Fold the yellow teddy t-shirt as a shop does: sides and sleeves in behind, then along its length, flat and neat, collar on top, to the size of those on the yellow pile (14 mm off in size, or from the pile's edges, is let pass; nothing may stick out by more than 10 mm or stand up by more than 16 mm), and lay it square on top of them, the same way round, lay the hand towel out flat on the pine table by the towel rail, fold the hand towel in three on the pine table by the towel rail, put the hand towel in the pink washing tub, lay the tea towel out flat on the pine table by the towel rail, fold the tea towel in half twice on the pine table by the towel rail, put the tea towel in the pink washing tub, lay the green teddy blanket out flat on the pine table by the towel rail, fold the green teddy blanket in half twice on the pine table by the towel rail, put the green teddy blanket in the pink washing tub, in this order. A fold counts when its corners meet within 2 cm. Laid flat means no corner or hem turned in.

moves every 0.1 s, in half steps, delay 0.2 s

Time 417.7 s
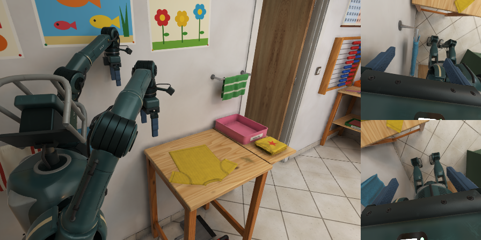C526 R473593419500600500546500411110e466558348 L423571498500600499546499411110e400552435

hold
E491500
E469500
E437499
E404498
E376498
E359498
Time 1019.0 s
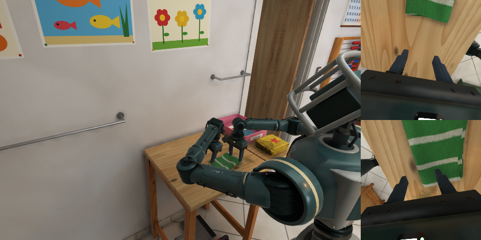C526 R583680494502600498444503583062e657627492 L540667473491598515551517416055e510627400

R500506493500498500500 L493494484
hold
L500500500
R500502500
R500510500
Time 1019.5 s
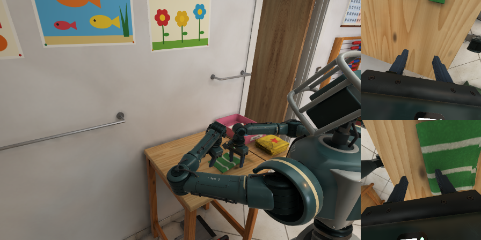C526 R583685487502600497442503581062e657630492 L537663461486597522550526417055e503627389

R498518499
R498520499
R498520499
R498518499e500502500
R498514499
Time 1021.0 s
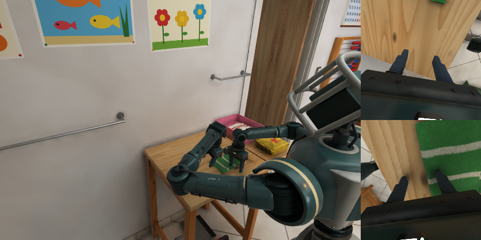C526 R583692485501600498443502582062e657633491 L537663461486597522550526417055e503627389

R523504463498504499500
R524504461498504499500
R524504461498504499500
R524504461499504497500
R524504461501504498500
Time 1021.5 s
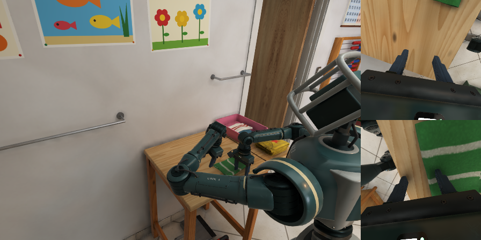C526 R589692476501600498446502584062e662634491 L537663461486597522550526417055e503627389

R519508470511502505500
R514514481524500515500
R512514484529500518500
R510514485530500519500e513506499
R509514486532500517500
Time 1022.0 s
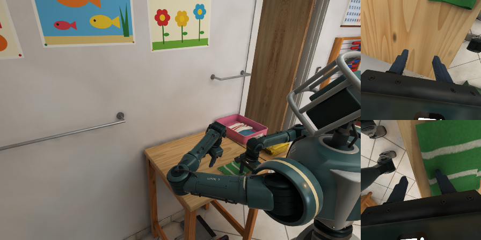C526 R593693469493599510448488585062e666636491 L537663461486597522550526417055e503627389

R507514488532500517500
R507512488530500519500
R507512488529500518500
R506510490527500517500
R505510492525498516500
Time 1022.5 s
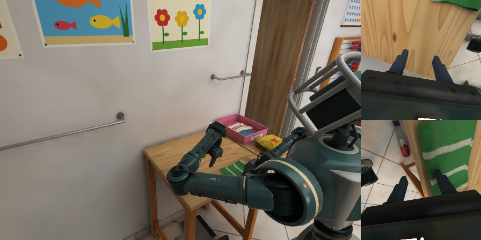C526 R595696466477589539454455576062e668640489 L537663461486597522550526417055e503627389

R505510492524500515500
R504508493523500512500
R504508493523500512500
R504508493524500515496
R504506493527500517500
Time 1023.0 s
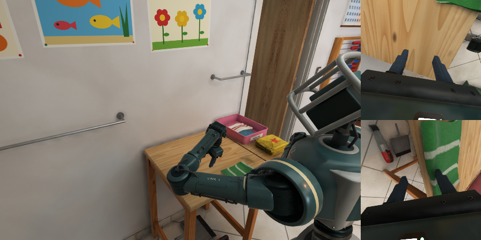C526 R596698464465574558461432563062e667646486 L537663461486597522550526417055e503627389

R503506495529500518494
R503506495530500519500e493532477
R503506495529500518500e503536473
R503504495520500510500
hold
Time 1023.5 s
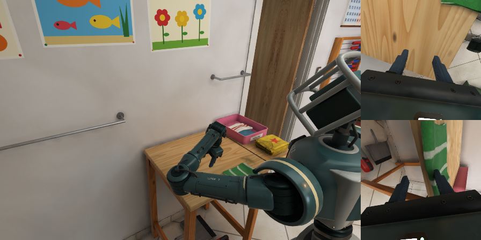C526 R597699463455549574475413542056e664653482 L537663461486597522550526417055e503627389

hold
hold
hold
R499492502500500500489e509502501
R497486505500500500478e514504500
R497484505e516502501
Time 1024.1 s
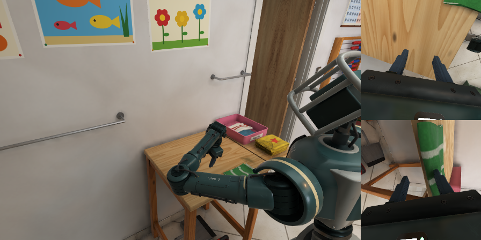C526 R597699462454544577477410537055e664656479 L537663461486597522550526417055e503627389

R498484503500500500484e514502500
R498484503e513502499
R498486503500500500493e513504499
R498486503
R500486504500500500490
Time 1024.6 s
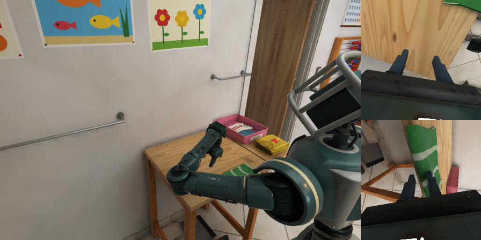C526 R596695464453544577477410537022e668657479 L537663461486597522550526417055e503627389

R500488504500500500490
R499494502500500500495
R499496502
R499496502500500500494
R499496502
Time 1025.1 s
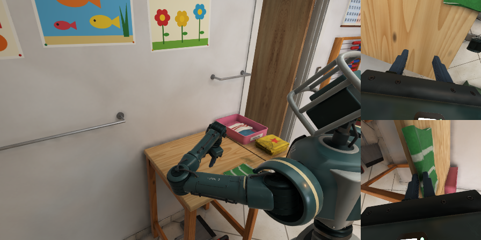C526 R596692464453544577477410537005e669657479 L537663461486597522550526417055e503627389

hold
R499498502
hold
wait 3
R498484503495500497500
R496468510488500493500
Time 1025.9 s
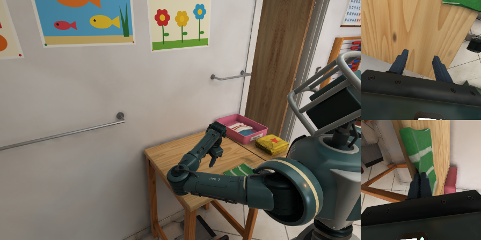C526 R596691465453544577477410537003e669656480 L537663461486597522550526417055e503627389

R494462513485500490500
R495460516485500490500
R494446525483500489500e503460525
R494432536481500488500e507448530
R492426542480500487500e510444530
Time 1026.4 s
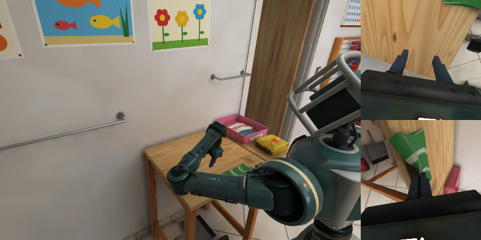C526 R595683467456554572472416546003e670652483 L537663461486597522550526417055e503627389

R494428543478500486500e512444526
R499436551481500488500
R505446560486502491500
R507452561488502493500
R507452561488500493500
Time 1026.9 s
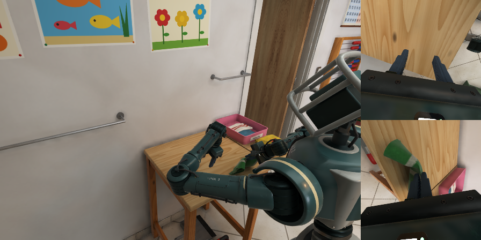C526 R593665479463570561463429560003e673637490 L537663461486597522550526417055e503627389

R507452564488500493500
R509454565488500493500
R514464568492500495500
R519476571495500497500
R522484573494500498500
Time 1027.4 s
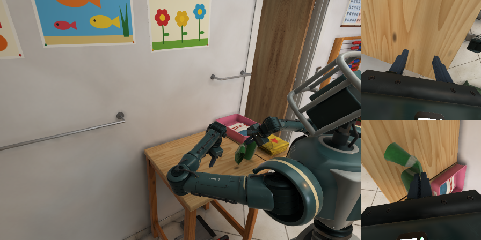C526 R595651496469579552459439568003e681627493 L537663461486597522550526417055e503627389

R521484575494500498500
R521482575495500497500
R522484573496500495500
R522484573495500497500
R522484573
